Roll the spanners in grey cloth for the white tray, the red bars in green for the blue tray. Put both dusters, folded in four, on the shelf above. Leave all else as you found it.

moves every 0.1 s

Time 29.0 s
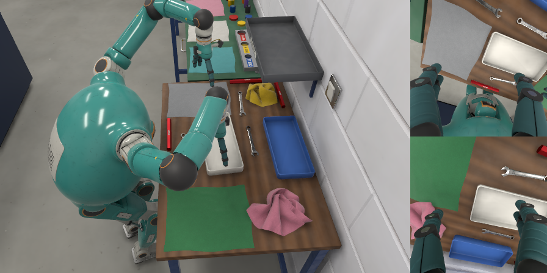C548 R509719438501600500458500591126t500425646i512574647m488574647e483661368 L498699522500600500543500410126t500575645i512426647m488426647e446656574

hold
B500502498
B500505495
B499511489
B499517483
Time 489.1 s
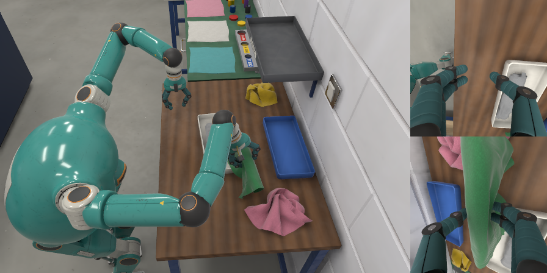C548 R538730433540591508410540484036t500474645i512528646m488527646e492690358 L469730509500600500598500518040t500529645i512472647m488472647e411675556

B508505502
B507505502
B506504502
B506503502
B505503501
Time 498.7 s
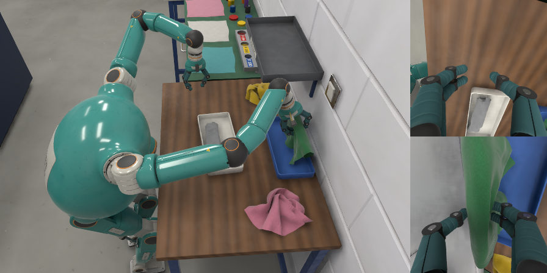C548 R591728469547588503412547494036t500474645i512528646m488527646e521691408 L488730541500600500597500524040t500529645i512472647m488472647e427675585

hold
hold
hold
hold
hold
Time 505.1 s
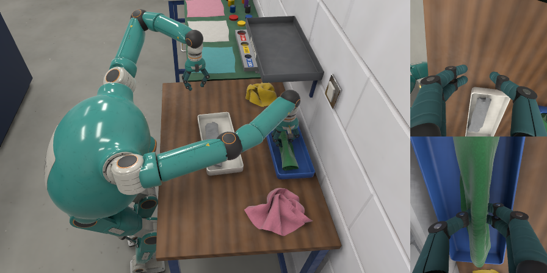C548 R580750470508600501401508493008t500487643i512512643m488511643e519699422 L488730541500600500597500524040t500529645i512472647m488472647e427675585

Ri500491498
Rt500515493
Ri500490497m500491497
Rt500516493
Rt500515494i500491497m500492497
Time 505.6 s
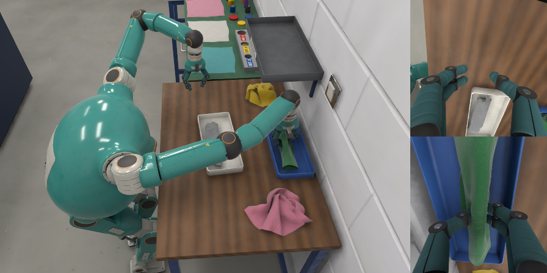C548 R580750470508600501401508493007t500487643i512512644m488511644e519699422 L488730541500600500597500524040t500529645i512472647m488472647e427675585

R500506500t500514495m500493498
R500503500i500492498
R500501500t500513494
R500499500t500512495i500492498m500493498
R500498500t500510496i500493498m500494498
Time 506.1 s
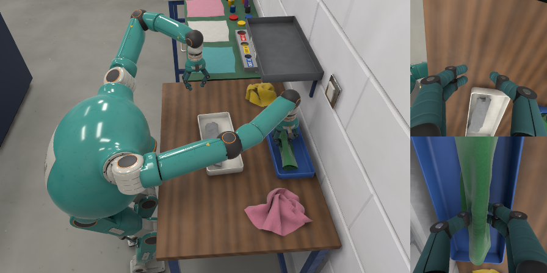C548 R580749470507600501401507493007t500488644i512513645m488511645e518699423 L488730541500600500597500524040t500529645i512472647m488472647e427675585

R500500500m500494498
R500500500t500507497i500494498m500496499
Rt500499500i500499500m500501501
Rt500493502i500505501m500506502
R500499500t500492502i500506501m500507502
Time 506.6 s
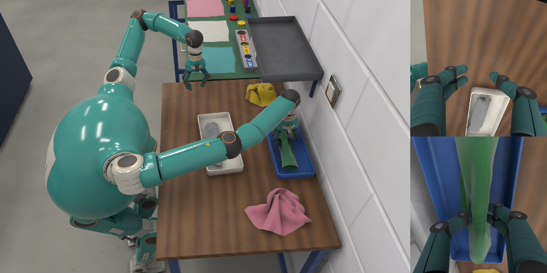C548 R580749470507600501401507493011t500486644i512515646m488513646e518699423 L488730541500600500597500524040t500529645i512472647m488472647e427675585

Rt500493501i500506501m500507501
Rt500495500m500505500
Rt500498500i500501500m500502500
Rt500498500i500501500m500502500
Rt500499500
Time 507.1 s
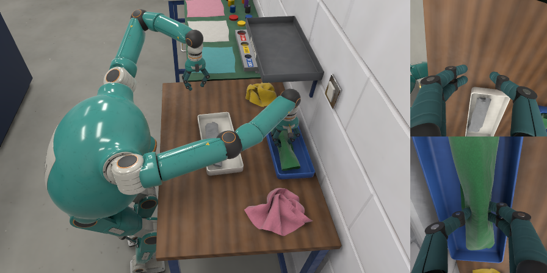C548 R580749470507600501401507493026t500477646i512521647m488521647e518699423 L488730541500600500597500524040t500529645i512472647m488472647e427675585

Rt500498500i500502500m500502500
Ri500502500
hold
hold
Rt500498500i500502500m500502500
Ri500503500
Rt500498500m500502500
hold
Rt500498500i500502500m500502500
Rt500498500m500503500
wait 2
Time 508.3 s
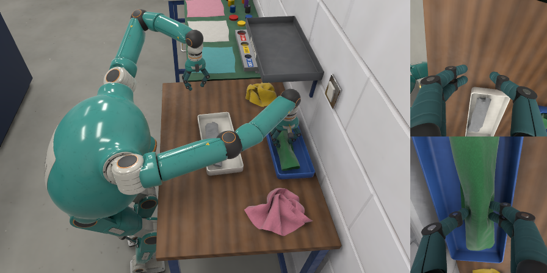C548 R580749470507600500401507493037t500472646i512526647m488527647e518699423 L488730541500600500597500524040t500529645i512472647m488472647e427675585

Rt500498500i500502500m500501500
Rt500498500m500502500
Rt500498500i500502500
hold
Rt500498500i500502500m500501500
Rt500498500i500503500m500502500
hold
hold
Rt500498500m500502500
Rt500497500i500502500m500503500
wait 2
Rt500498500i500502500m500502500
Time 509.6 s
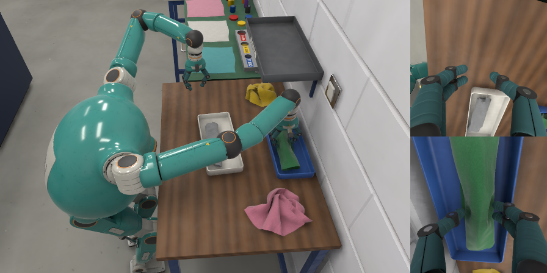C548 R580749470507600500401507493051t500465646i512533647m488533647e518699423 L488730541500600500597500524040t500529645i512472647m488472647e427675585

Rt500498500i500503500m500502500
hold
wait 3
R499495499
R498489499500500498500
R498485498500500497500
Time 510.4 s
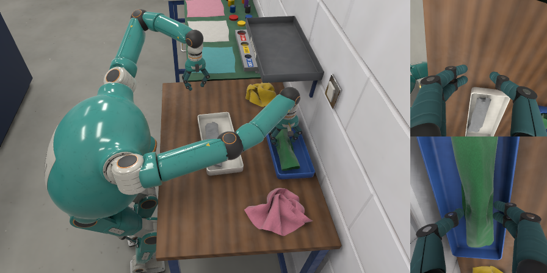C548 R580747470509600500401509493053t500464646i512535647m488534647e519698421 L488730541500600500597500524040t500529645i512472647m488472647e427675585

R497485498500500497500
R497485496501500497500e504490484
R496485493501500497500i500499500
R494486486
R491486480500500499500t500501500m500500499
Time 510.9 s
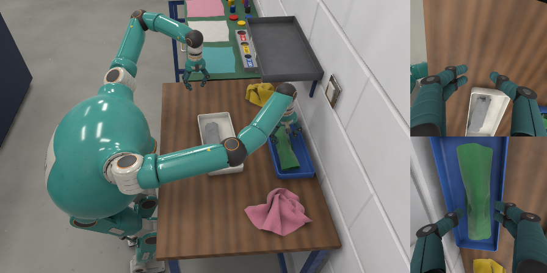C548 R578738465514599501401514493053t500464646i512535647m488534647e521693411 L488730541500600500597500524040t500529645i512472647m488472647e427675585

R489487472500500499500
R487486467500500499500i500499500m500499500
R486486463
R486486462500500500500m500500501
R487487461t500504499i500496499m500497500
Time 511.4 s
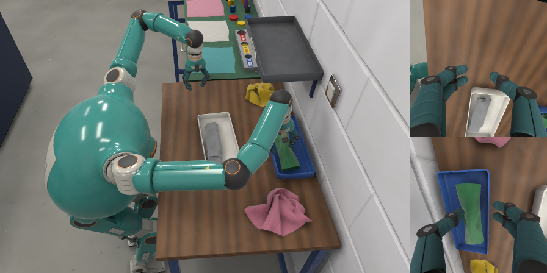C548 R571730446517599501402517493051t500465646i512534647m488534647e521691388 L488730541500600500597500524040t500529645i512472647m488472647e427675585

R488489461t500502500i500498500m500498500e492494461
R491492460t500504499i500496499m500496499e490493464
R493494461500500502500t500500501i500499500m500499500
R494496465t500501500m500499500
R496496471499500502500
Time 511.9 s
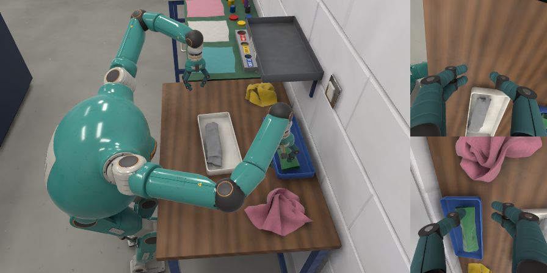C548 R567726428516599502401516493046t500468646i512531646m488531647e515689368 L488730541500600500597500524040t500529645i512472647m488472647e427675585

R497498479
R498498485500500501500
R499499492
R499500497
hold
hold
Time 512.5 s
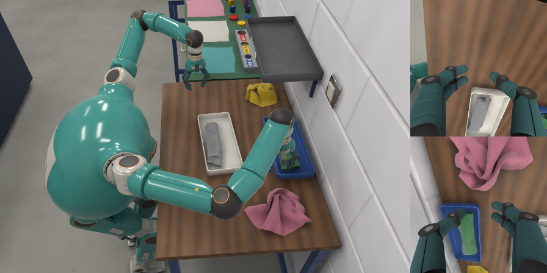C548 R565725420514599501401514493045t500468645i512531647m488531647e513689363 L488730541500600500597500524040t500529645i512472647m488472647e427675585

R502501495t500501500i500499500m500499500
R503501488
R504502480500500499500
R505503475500500498500
R507504469500500497500i500499500m500499500
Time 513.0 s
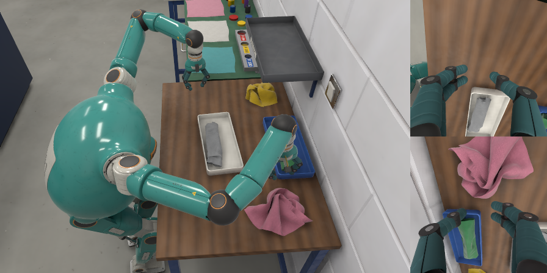C548 R567726413516599501401516493044t500469645i512530647m488530647e511689358 L488730541500600500597500524040t500529645i512472647m488472647e427675585

R508504466500500497500
R508505463500500498500t500504499i500497499m500497499
R508505462501500498500t500500501i500499500m500499500e483497478
R508505462501500497500t500503500i500498500m500497500
R508504463500500497500t500500501i500501500m500500501
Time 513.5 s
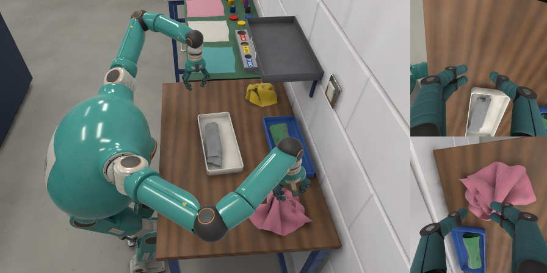C548 R571729393521598502402521493040t500471646i512528646m488528646e502689347 L488730541500600500597500524040t500529645i512472647m488472647e427675585

R507503468500500497500i500500501
R507503473t500499500
R505503479500500499500
R503503485500500499500i500499500
R502501492
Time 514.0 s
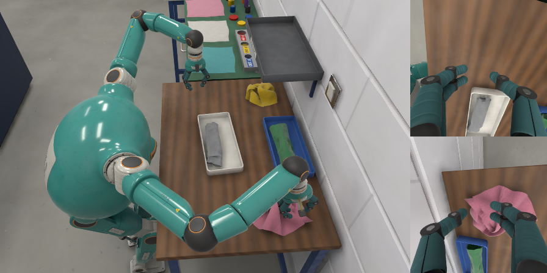C548 R574730379524597502403524493041t500471646i512529647m488528647e497690341 L488730541500600500597500524040t500529645i512472647m488472647e427675585

hold
hold
hold
R501501501501508500500t500501500m500499500
R502503502503515500500i500499500
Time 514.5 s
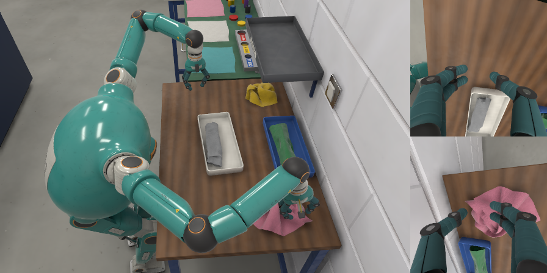C548 R575731379524597501403524501040t500471646i512528647m488528647e498690341 L488730541500600500597500524040t500529645i512472647m488472647e427675585

R503504503504517500500m500498500
R504504503505517500500t500501500
R504503502505517500500t500501500i500499500
R503503502504518501500m500499500
R503503502504518501500t500502500i500498500
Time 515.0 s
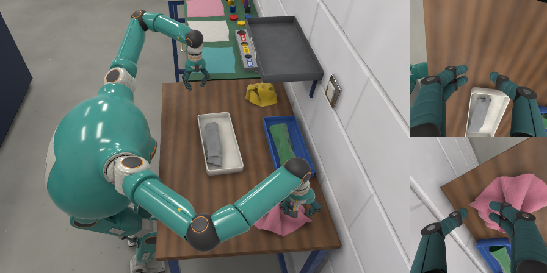C548 R576733380524597502408522531038t500472646i512527647m488527647e499691342 L488730541500600500597500524040t500529645i512472647m488472647e427675585

R503503503504517500500t500501500m500498500
R503503503504517500500t500504499i500496499m500496499
R503503502505517500500t500501500i500499500m500499500
R504504502505517500500t500501500i500499500e500498501
R504504502504517500500m500499500
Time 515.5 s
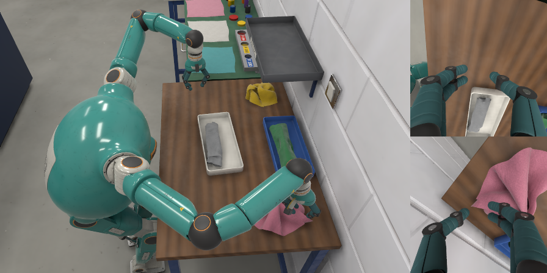C548 R578735381524597502425518563033t500474645i512525647m488524647e500692343 L488730541500600500597500524040t500529645i512472647m488472647e427675585

R503503502504517500500t500501500i500499500m500499500
R503504502504517501500
R503503502504517501500i500499500
R503503503504517500500m500499500
R503504503504517500500t500504499i500497499m500496499
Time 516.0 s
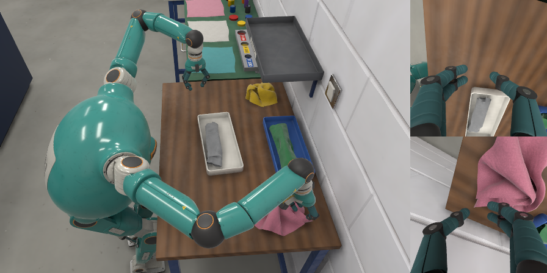C548 R580736383524597501449512585031t500475645i512524647m488523647e502692345 L488730541500600500597500524040t500529645i512472647m488472647e427675585

R503505503503518500500t500501500i500499500m500499500
R504505502503518499500t500503499i500497499m500497499
R504506503502517499500t500499500i500501500m500500501
R504506503502517499500t500503499i500498499m500497499
R504506503502518499500t500500501i500499501m500500501
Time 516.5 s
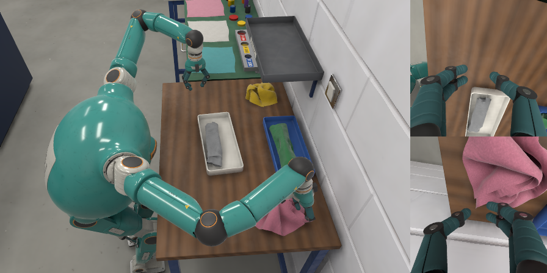C548 R582739384525597498476508597027t500477645i512522646m488521647e504694347 L488730541500600500597500524040t500529645i512472647m488472647e427675585

R504506503502518499500t500502500i500498500m500498499
R504506503502518499500t500500501i500499501m500501501
R504506503502517500500
R504506503501517500500m500500501e506500507
R504506503501518499500m500499500e505499507
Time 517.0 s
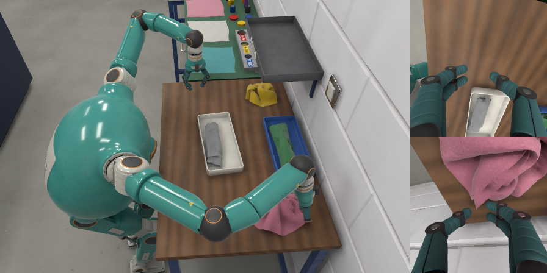C548 R584743385525597493510505599025t500478646i512520647m488521647e507695350 L488730541500600500597500524040t500529645i512472647m488472647e427675585

R504506503502518499500t500501500i500499500m500498500
R504506503502518499500
R504506503502517499500
R504506503502517499500t500501500i500499500
R504505503502516499500
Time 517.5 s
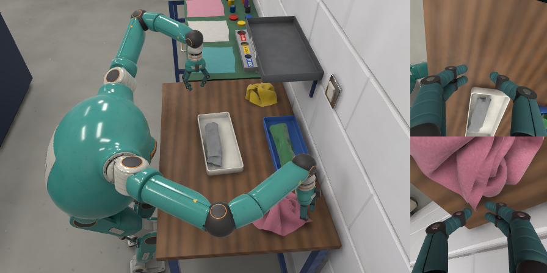C548 R586746387523597488542501591023t500479645i512520647m488519647e510697354 L488730541500600500597500524040t500529645i512472647m488472647e427675585

R503503502501510500500
R501501500500504500500
hold
hold
R500504498
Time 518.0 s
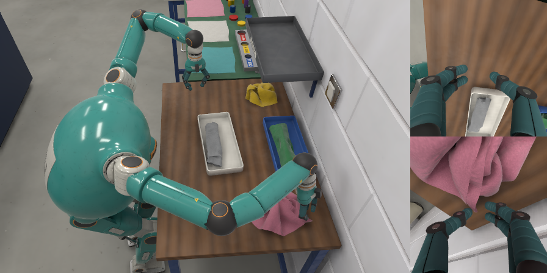C548 R587747387522597487550500586022t500480645i512519647m488519647e511697356 L488730541500600500597500524040t500529645i512472647m488472647e427675585

R500508496
R499510495
R499510495
R500509496
R502508498
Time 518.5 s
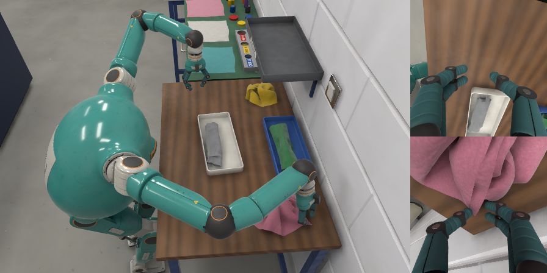C548 R587751385522597487550500586022t500480645i512519647m488519647e510699354 L488730541500600500597500524040t500529645i512472647m488472647e427675585

R502508499
R502507499
R501504499
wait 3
Rt500502499i500498499m500497499
Rt500505498i500495498m500494498
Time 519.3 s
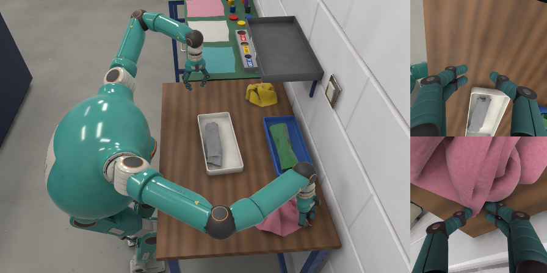C548 R587754384522597487550500586021t500480645i512519647m488519647e510700354 L488730541500600500597500524040t500529645i512472647m488472647e427675585

Rt500509497i500493498m500492497
Rt500508497i500493498m500493498
Rt500506498
Rt500497503i500501502m500501502
Rt500496503i500503502m500503502
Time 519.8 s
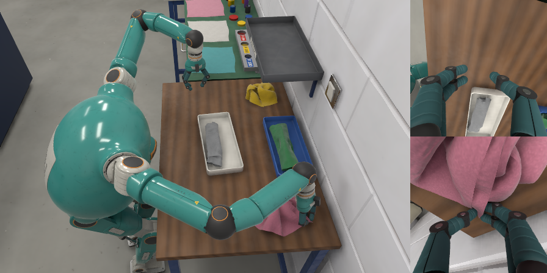C548 R587754384522597487550500586005t500489643i512512645m488511645e510700354 L488730541500600500597500524040t500529645i512472647m488472647e427675585

Rt500500501i500499500m500499500
Rt500508497i500494498m500494498
Rt500500501i500500501m500501501
Rt500498501i500502501m500502501
Rt500501500i500499500m500499500
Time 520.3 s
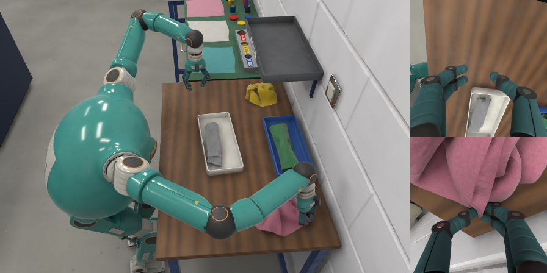C548 R587754384523597487550500586006t500488645i512512646m488511646e510700354 L488730541500600500597500524040t500529645i512472647m488472647e427675585

Rt500507497i500495498m500494498
Rt500508497i500493498m500493498
hold
Rt500503499m500497499
Rt500504499i500497499m500497499
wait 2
Ri500496499m500496499
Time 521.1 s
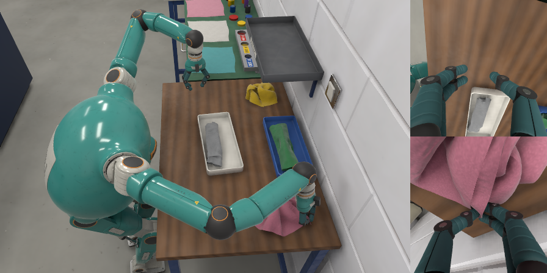C548 R587754385522597487550500586000t500494643i512507645m488506645e510700354 L488730541500600500597500524040t500529645i512472647m488472647e427675585

hold
hold
Rt500505498m500496498
Ri500495498
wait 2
R499494501
R497488501
R496484502
R496484501
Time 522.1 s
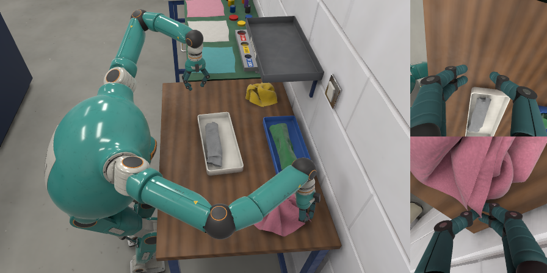C548 R586750385523597487550500586000t500494643i512507645m488506645e510699354 L488730541500600500597500524040t500529645i512472647m488472647e427675585

R496482501
R496482502
R495482502e499489499
R495482502
R494480502501499498500
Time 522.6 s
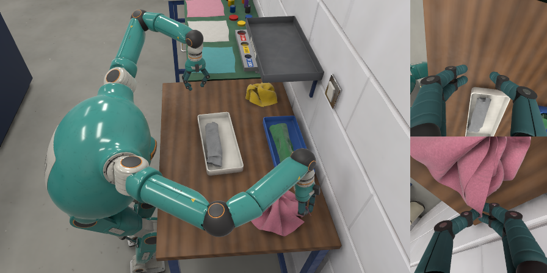C548 R584739386523596487550500587000t500494643i512507645m488506645e509694353 L488730541500600500597500524040t500529645i512472647m488472647e427675585

R492477503503498495500
R489472504504498493500
R488468504504497492500
R487467504504497492500
R487467505504497492500
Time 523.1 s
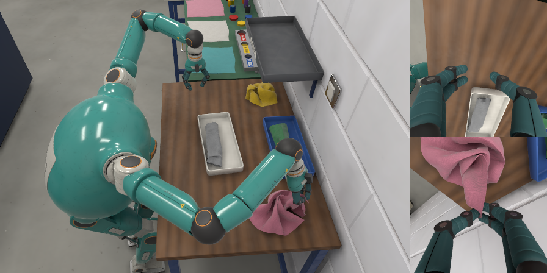C548 R579724388535593494545488588000t500494643i512507645m488506645e502689346 L488730541500600500597500524040t500529645i512472647m488472647e427675585

R487467505504497492500
R487467504504497491500
R486466504504497491500
R485466504503497491500
R483466504502497489500
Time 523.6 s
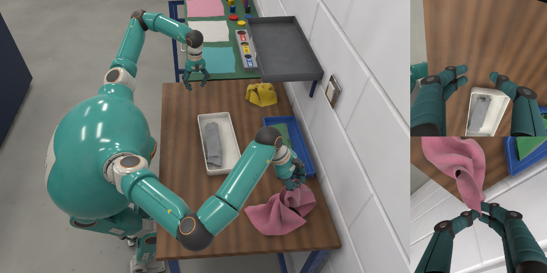C548 R572706391551586503537475589000t500494643i512507645m488506645e494685340 L488730541500600500597500524040t500529645i512472647m488472647e427675585

R481466504500498488500
R480465504499498487500
R481465504499498487500e485490492
R481465504499498487500
R481464504499498487500
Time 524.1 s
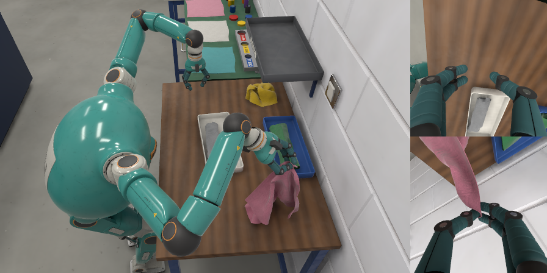C548 R560684393572569504526468591000t500494643i512507645m488506645e486680335 L488730541500600500597500524040t500529645i512472647m488472647e427675585

R481465503500498487500
R482465503500498487500
R484467503499498488500
R486468502498498488500
R488469502497498488500
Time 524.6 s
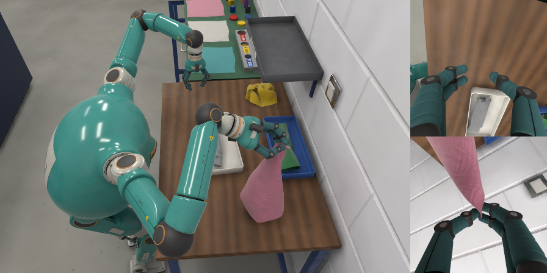C548 R553667395585553506515465592000t500494643i512507645m488506645e482678333 L488730541500600500597500524040t500529645i512472647m488472647e427675585

R489469501497498487500
R490471501498498488500
R490473501498499489500
R492478501498499491500
R494484501499499493500
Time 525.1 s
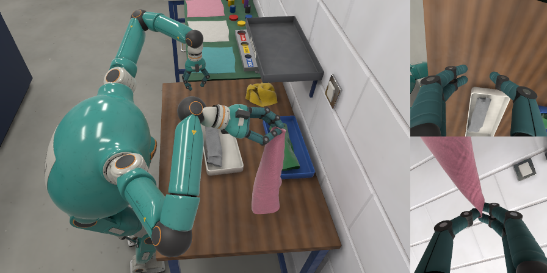C548 R547652395594534506506467594000t500494643i512507645m488506645e481676333 L488730541500600500597500524040t500529645i512472647m488472647e427675585

R497491500
hold
hold
hold
hold
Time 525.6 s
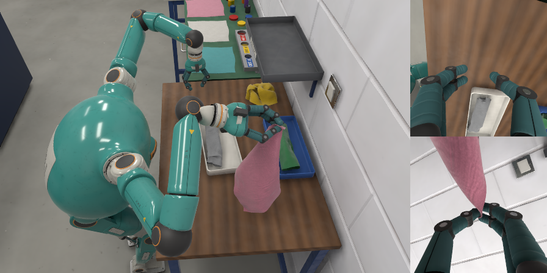C548 R546650395595531506504467594000t500494643i512507645m488506645e481676333 L488730541500600500597500524040t500529645i512472647m488472647e427675585

hold
hold
hold
hold
hold
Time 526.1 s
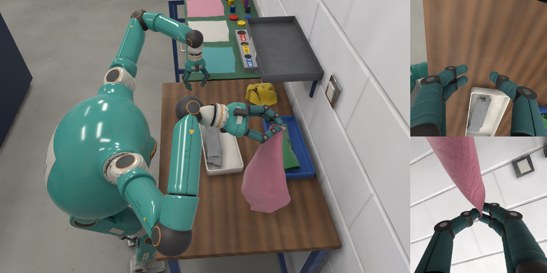C548 R546650395595531506504467594000t500494643i512507645m488506645e481676333 L488730541500600500597500524040t500529645i512472647m488472647e427675585

hold
hold
hold
hold
hold
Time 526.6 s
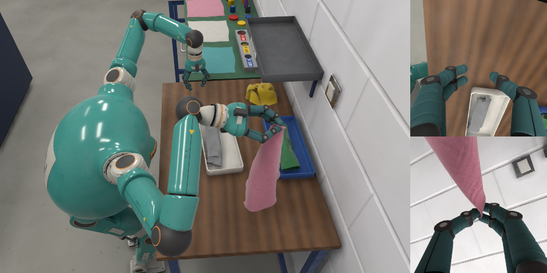C548 R546650395595531506504467594000t500494643i512507645m488506645e481676333 L488730541500600500597500524040t500529645i512472647m488472647e427675585

hold
hold
hold
hold
hold
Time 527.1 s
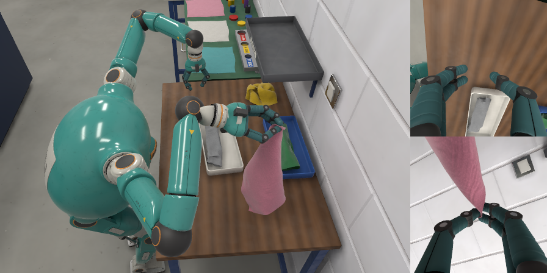C548 R546650395595531506504467594000t500494643i512507645m488506645e481676333 L488730541500600500597500524040t500529645i512472647m488472647e427675585

hold
hold
hold
hold
hold
